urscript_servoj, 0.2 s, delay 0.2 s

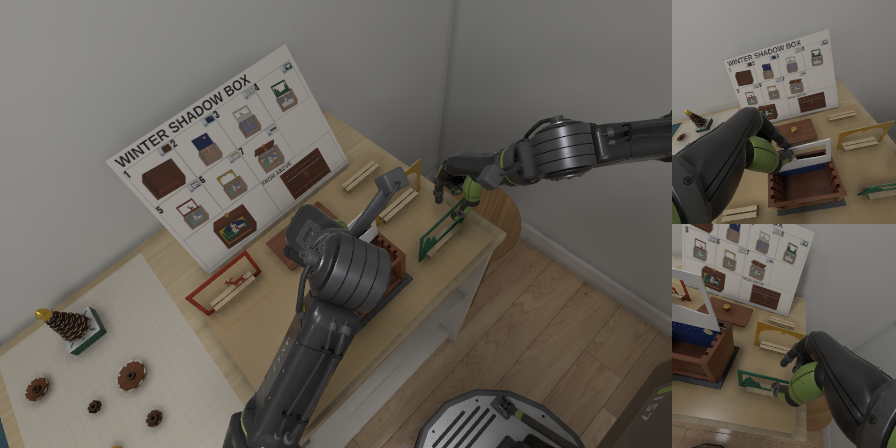R joints 47 59 -49 131 44 -77 79, 445 -184 136, 6 32 -95, 98 -18 0, 16, tips 15 25 124, 15 68 126, 7 44 74, -10 40 66, -21 39 60. L joints 62 22 -51 117 34 -100 82, 499 19 223, 12 -37 -92, -98 -19 -6, 0, tips 16 -39 124, 17 -51 126, 6 -45 62, -10 -43 56, -22 -42 51. Torso joints 450. Base. Camera 229 161 728, 48 -26 -84, -66 -74 -15
servoj([0.8190, 1.0327, -0.8613, 2.2896, 0.7751, -1.3492, 1.3720]) # right
rq_move(213) # right
set_thumb([0.015, 0.025, 0.124]) # right
set_index([0.015, 0.068, 0.126]) # right
set_middle([0.007, 0.044, 0.074]) # right
set_ring([-0.010, 0.040, 0.066]) # right
set_little([-0.021, 0.039, 0.060]) # right
servoj([1.0775, 0.3802, -0.8816, 2.0360, 0.5960, -1.7399, 1.4317]) # left
rq_move(255) # left
set_thumb([0.016, -0.039, 0.124]) # left
set_index([0.017, -0.051, 0.126]) # left
set_middle([0.006, -0.045, 0.062]) # left
set_ring([-0.010, -0.043, 0.056]) # left
set_little([-0.022, -0.042, 0.051]) # left
set_torso([0.450])
set_base([0.000, 0.000, 0.0000])

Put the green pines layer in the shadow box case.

rq_move(214) # right
set_middle([0.006, 0.044, 0.073]) # right
set_ring([-0.010, 0.041, 0.066]) # right
servoj([1.0914, 0.3577, -0.9172, 2.0203, 0.5745, -1.7673, 1.4246]) # left
set_thumb([0.018, -0.051, 0.120]) # left
set_index([0.019, -0.040, 0.121]) # left
set_ring([-0.010, -0.043, 0.055]) # left
set_little([-0.021, -0.041, 0.051]) # left
